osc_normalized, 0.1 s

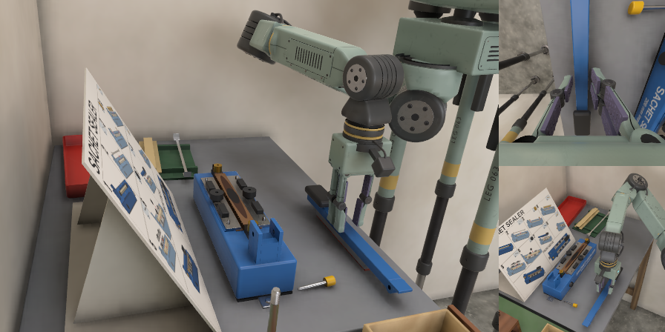R 477 109 817, 0 0 -100, 98 -21 0, 31. Base. Camera 986 619 1201, -47 -79 -40, -87 48 7

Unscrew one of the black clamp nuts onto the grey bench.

[0.021, -0.018, 0.094, -0.001, -0.001, -0.150, 0.49, 0.000, 0.000, 0.000]
